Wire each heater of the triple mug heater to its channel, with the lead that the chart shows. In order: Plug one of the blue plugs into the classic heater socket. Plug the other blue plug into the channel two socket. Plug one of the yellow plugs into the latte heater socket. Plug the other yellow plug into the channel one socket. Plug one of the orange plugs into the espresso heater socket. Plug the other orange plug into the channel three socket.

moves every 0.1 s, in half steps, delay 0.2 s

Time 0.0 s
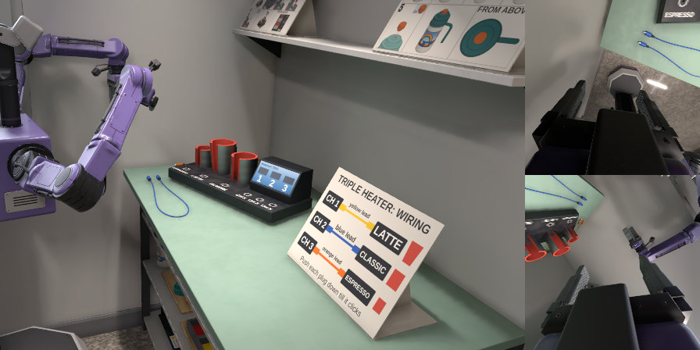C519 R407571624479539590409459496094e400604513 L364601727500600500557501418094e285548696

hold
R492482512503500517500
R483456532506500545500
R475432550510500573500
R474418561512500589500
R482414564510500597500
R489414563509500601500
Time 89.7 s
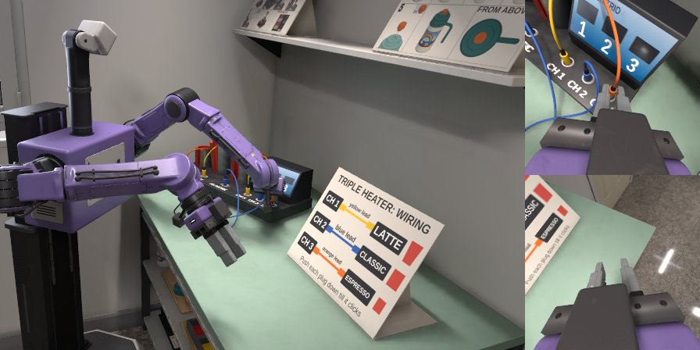C519 R494626478562573470456500410030e379592476 L519651638518563576597500476014e442573625

L500522500
L500526500
L500526500
L500526500
hold
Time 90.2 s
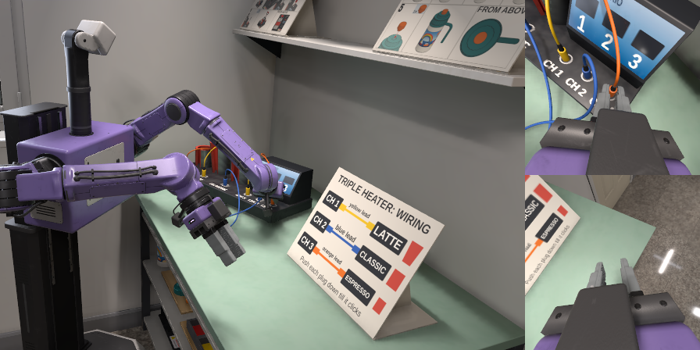C519 R494625478562573470456500410030e379592476 L519653637519562576597499476014e443575624

L501520502
hold
hold
hold
L501506502
L501498502
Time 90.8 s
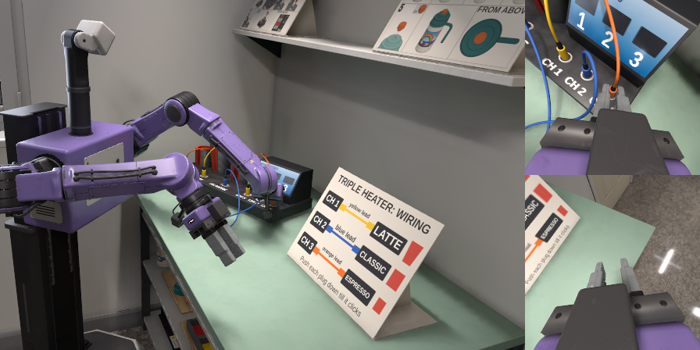C519 R494625478562573470456500410030e379592476 L519655637519561577597499476014e444576623

L501496502
hold
hold
L500496500500500500500
hold
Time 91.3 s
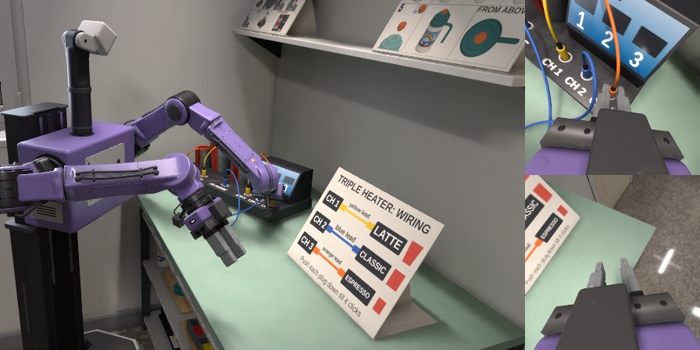C519 R494626478562573470456500410030e379592476 L519655638518563575597500476014e443575623

hold
L500496500502500499516
hold
hold
hold
L499498498
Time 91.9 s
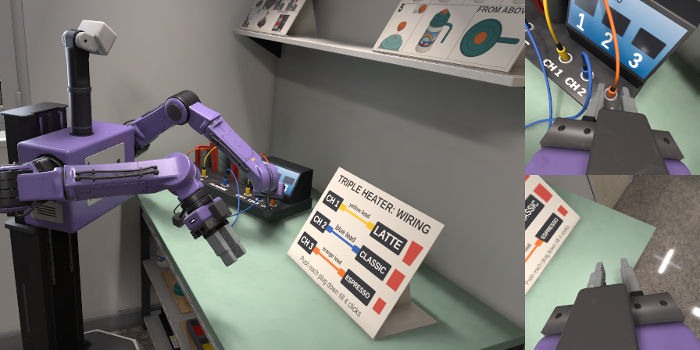C519 R494625478562573470456500410030e379592476 L519654638518563576597500476030e443575624

L495480484
L490456464e492486507
L484432442e491482508
L481416428e486480504
L480398423e479480496
L480380423e480478498
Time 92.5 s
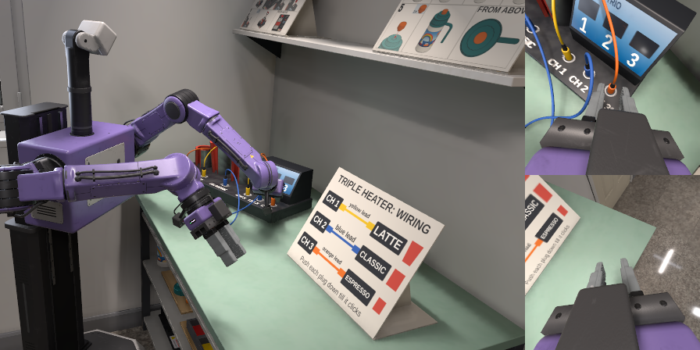C519 R494626478562573470456500410030e379592476 L518649634519563576597500476030e442574624

L481368432e481478500
L483366443e481480500
L488398463
hold
L498474492
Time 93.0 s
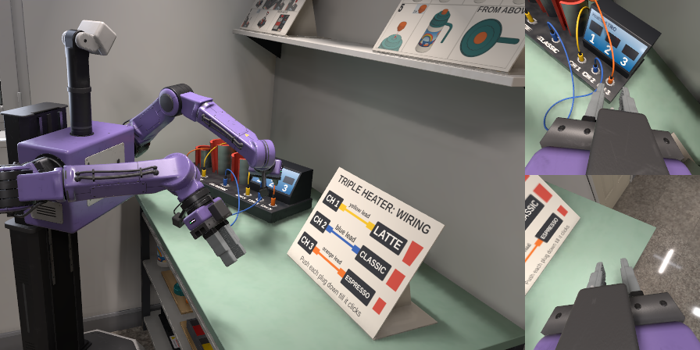C519 R494626478562573470456500410030e379592476 L515628620519563576597499476030e438569624

hold
hold
hold
hold
hold
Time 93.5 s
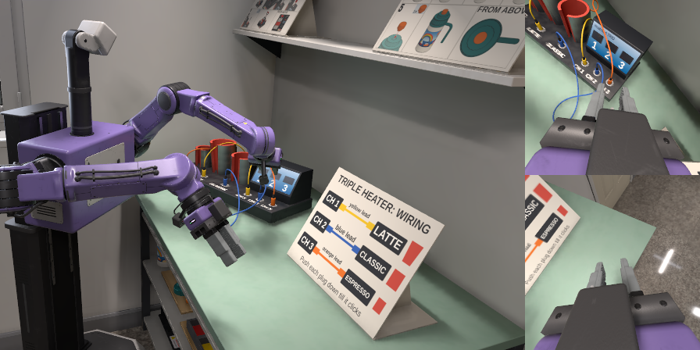C519 R494626478562573470456500410030e379592476 L514620617519563576597500476030e437569624

hold
hold
hold
hold
hold
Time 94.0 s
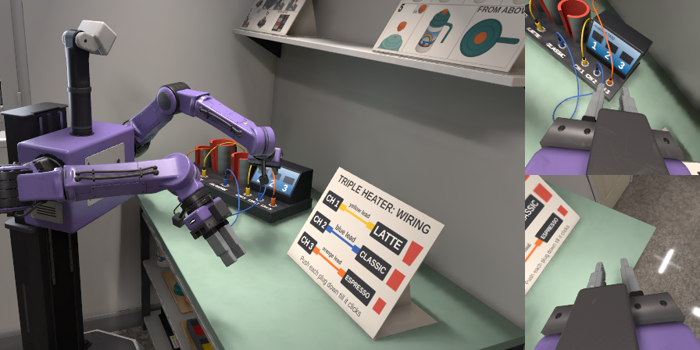C519 R494626478562573470456500410030e379592476 L514620617519562576597500476030e437569623

hold
hold
hold
hold
hold
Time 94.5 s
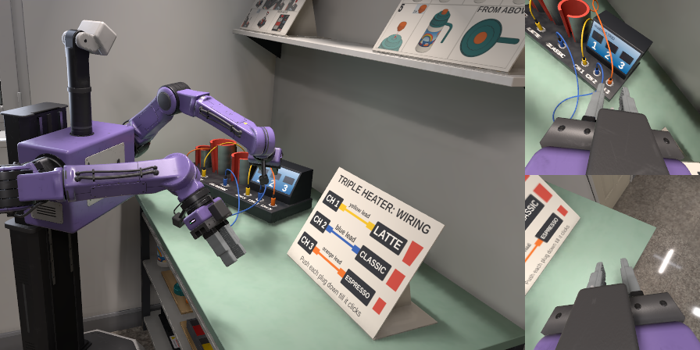C519 R494626478562573470456500410030e379592476 L514620617519562576597500476030e437569623

done
